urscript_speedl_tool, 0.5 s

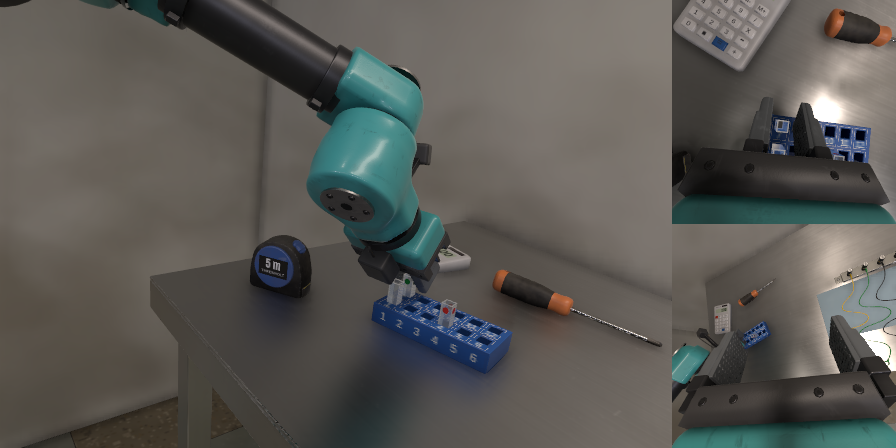R 202 -62 230, 57 63 53, 52 23 -83, 94. L 116 229 549, 44 71 55, 78 0 -63, 26. Camera 284, 3 31 95, 99 -10 0

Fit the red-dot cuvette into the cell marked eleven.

speedl(in_tool([0.000, 0.000, 0.000, 0.00, 0.00, 0.00]), a=5) # right
rq_move(0) # right
speedl(in_tool([0.020, 0.000, -0.020, 0.00, 0.00, 0.00]), a=5) # left
rq_move(184) # left
